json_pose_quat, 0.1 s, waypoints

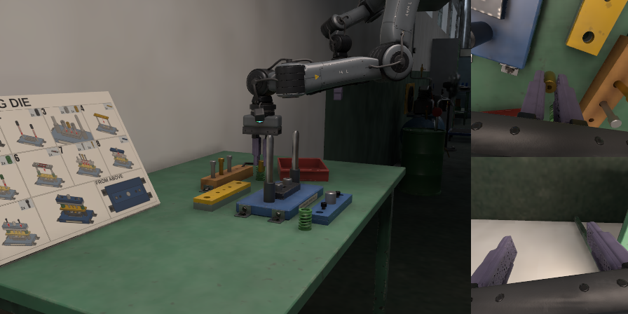R 245 -306 1067, 0 0 -100, 0 100 0, 94. L 398 420 928, 1 1 -100, 100 -6 0, 17. Base. Camera 139 1605 1160, 27 -95 -18, -96 -27 0
{"right": {"position": [0.245, -0.306, 1.067], "rotation": [0.000, 0.000, -1.000, 0.000], "gripper": 0.094}, "left": {"position": [0.398, 0.420, 0.928], "rotation": [0.000, -0.729, -0.684, -0.004], "gripper": 0.017}, "base": [0.000, 0.000, 0.000]}

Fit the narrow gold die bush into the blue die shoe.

{"left": {"position": [0.363, 0.475, 0.957], "rotation": [0.003, -0.730, -0.683, -0.001], "gripper": 0.000}, "base": [0.000, -0.001, -0.001]}
